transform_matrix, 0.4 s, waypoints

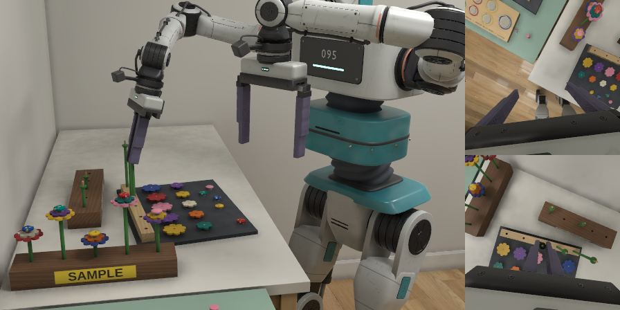R 546 -276 162, 25 -6 -97, -23 -97 0, 17. L 460 138 281, 0 0 -100, 17 -99 0, 128. Camera 1198 937 602, -60 -74 -30, -78 62 1
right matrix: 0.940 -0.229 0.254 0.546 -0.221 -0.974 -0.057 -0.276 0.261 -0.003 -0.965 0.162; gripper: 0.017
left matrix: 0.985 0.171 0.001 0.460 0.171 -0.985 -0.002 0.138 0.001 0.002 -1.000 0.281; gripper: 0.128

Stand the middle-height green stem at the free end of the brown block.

right matrix: 0.940 -0.230 0.253 0.569 -0.223 -0.973 -0.057 -0.359 0.260 -0.003 -0.966 0.192; gripper: 0.010
left matrix: 0.985 0.171 0.001 0.460 0.171 -0.985 -0.002 0.137 0.001 0.002 -1.000 0.281
